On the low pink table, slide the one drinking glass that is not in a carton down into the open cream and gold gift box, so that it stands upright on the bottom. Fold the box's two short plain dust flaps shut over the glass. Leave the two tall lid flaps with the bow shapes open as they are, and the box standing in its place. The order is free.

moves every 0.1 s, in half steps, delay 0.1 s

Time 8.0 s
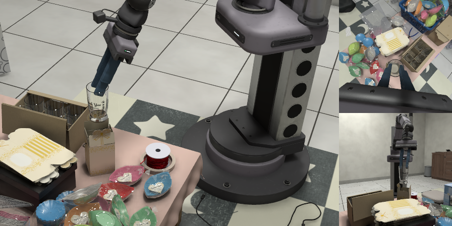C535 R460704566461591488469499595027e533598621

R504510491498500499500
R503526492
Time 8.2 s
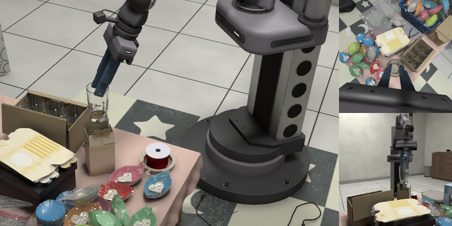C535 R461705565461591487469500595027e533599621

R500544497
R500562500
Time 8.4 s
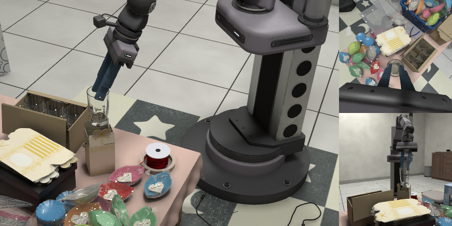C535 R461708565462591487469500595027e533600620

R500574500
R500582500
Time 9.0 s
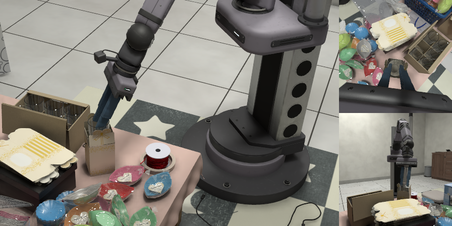C535 R461733564462592487469500595027e526612613

R500548500
R498538499
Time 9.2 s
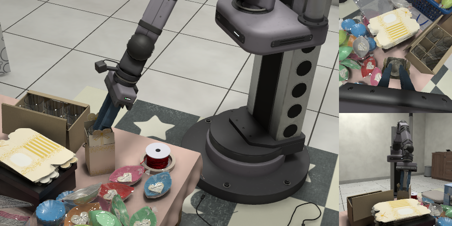C535 R461739564461591487469501595027e524617611

R500534500
R500522500
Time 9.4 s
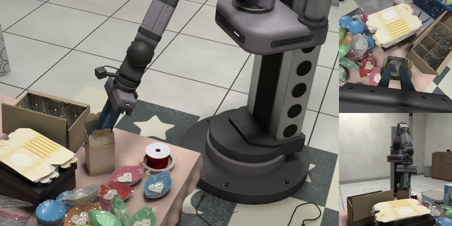C535 R461744564461591487469500595027e523620610

R500512500
hold
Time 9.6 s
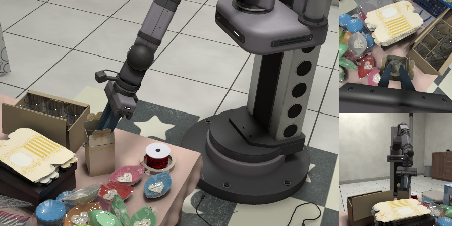C535 R461746564461591487469500595027e522622609

hold
hold
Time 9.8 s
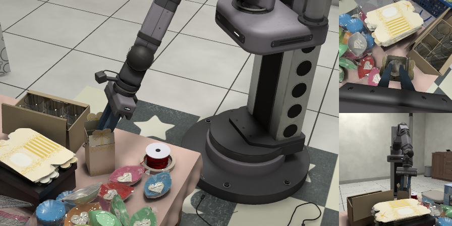C535 R461746564461591487469501595027e522622609

hold
hold
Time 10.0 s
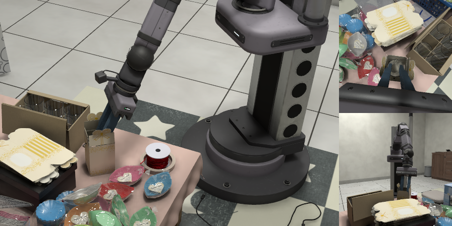C535 R461746564461591487469501595027e522622609

hold
hold
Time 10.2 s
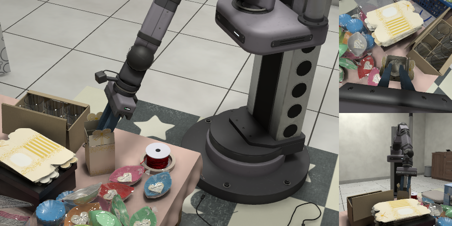C535 R461746564461591487469501595027e522622609

hold
R500500500500500500490
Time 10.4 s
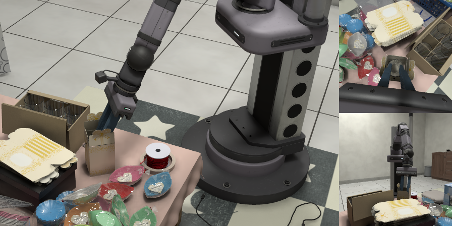C535 R461746564461591487469501595027e522622609

R500498500500500500490
R500498500500500500491
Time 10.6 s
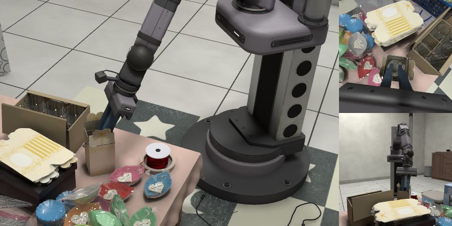C535 R461746564461591487469501595017e522622609

R502496501500500500491
R506484502
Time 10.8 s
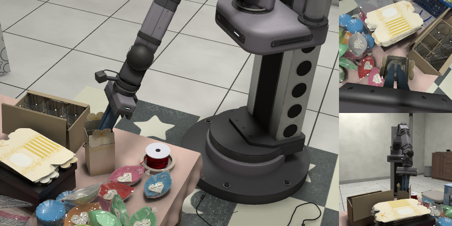C535 R461746564461591487469501595005e522622609

R510470503503500500500
R516450505
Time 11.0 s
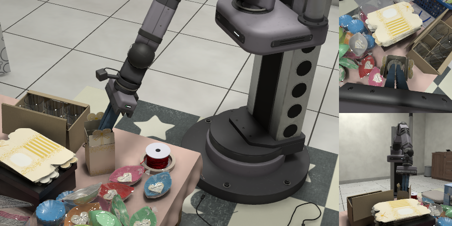C535 R462743565461591487469500595005e523621610

R522436506
R533444512
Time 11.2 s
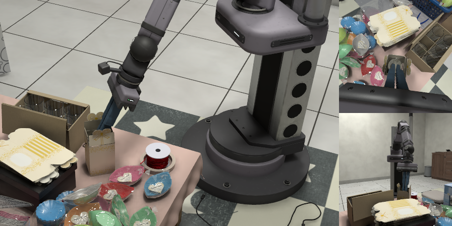C535 R464737565461591488469500595005e525616611

R547468514
R553498516500500500500
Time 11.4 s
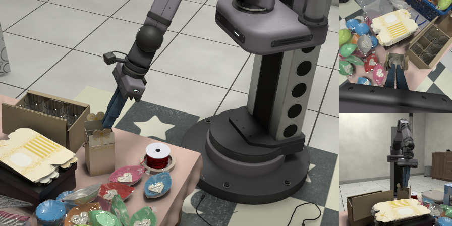C535 R468732567461591488469500595005e528610613

R548518515
R529532508
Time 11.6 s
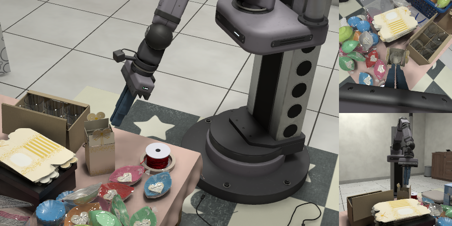C535 R474732569461591488469500595005e531607613

R503534502
R476524492
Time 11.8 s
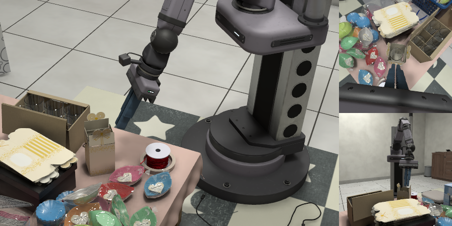C535 R476736569461591488469500595005e531607612

R456510485
R449506485
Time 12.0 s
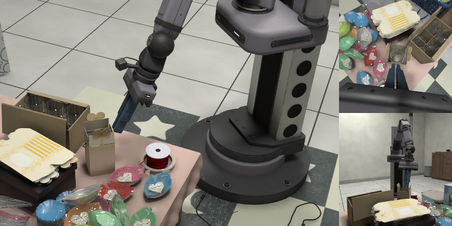C535 R472738568461591488469500595005e530610611

R455510487
R471512492
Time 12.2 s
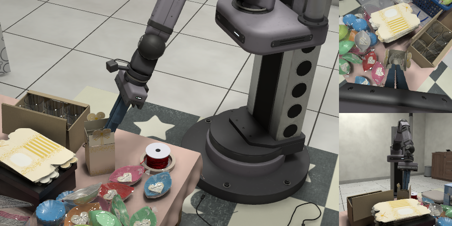C535 R467739567462592488469500595005e527613611

R486512495
R494508498
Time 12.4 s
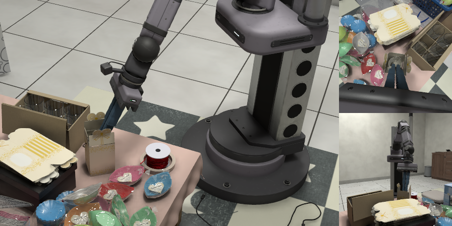C535 R464740566462591488469500595005e525617611

R494500498
R485480494
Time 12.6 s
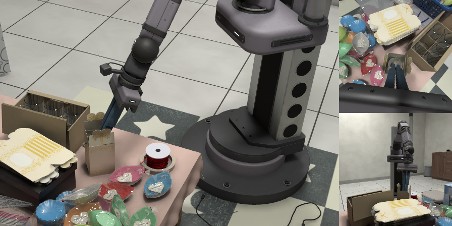C535 R464740566461591488469500595005e525617610

R473458490
R458452487
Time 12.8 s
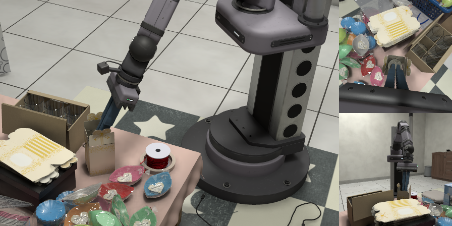C535 R461736564461591488469500595005e525615612

R446466486
R441486482
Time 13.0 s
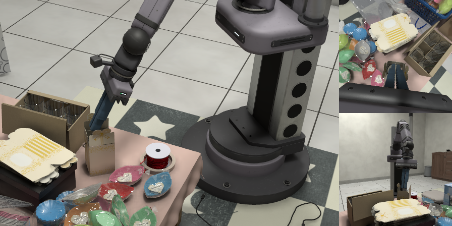C535 R457733563461591488469500595005e524615612

R444504482
R464522489
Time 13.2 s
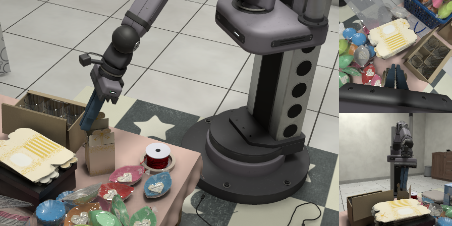C535 R450732561461591488469500595005e522619612

R490530497
R520522507
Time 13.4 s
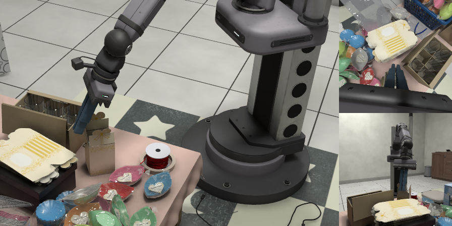C535 R447735560462592488469499595005e520623611

R539510511
R537508510
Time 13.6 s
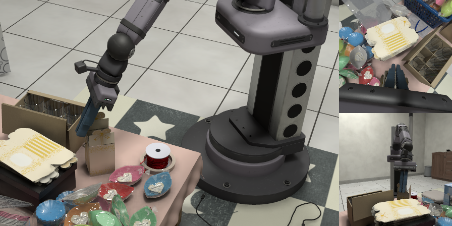C535 R450737561461591488469500595005e520624611

R524514508
R514520505
